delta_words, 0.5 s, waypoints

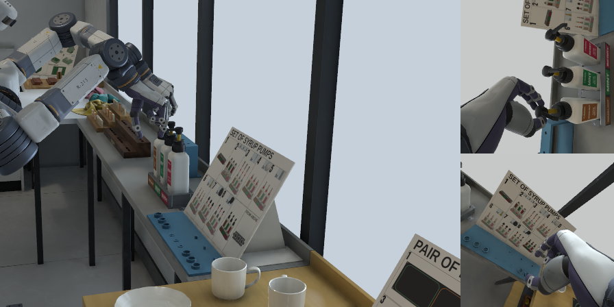R -186 346 1521, 0 100 1, 93 -1 37, 23, tips 15 20 124, 15 73 125, 7 43 74, -10 40 66, -22 39 60. L -208 401 2050, 14 91 40, -91 -4 42, 17, tips 14 -30 124, 23 -61 125, 6 -63 125, -10 -43 56, -22 -42 51. Base. Camera 659, 1 25 97, 100 -4 0

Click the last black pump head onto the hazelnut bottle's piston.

R right 0 open 1t500500500i499501500m500500500r500500500l500500500 L down 8 near 1 tipaway 0 close 15t503480493i498510496m500510495r500500500l500500500 B500500500
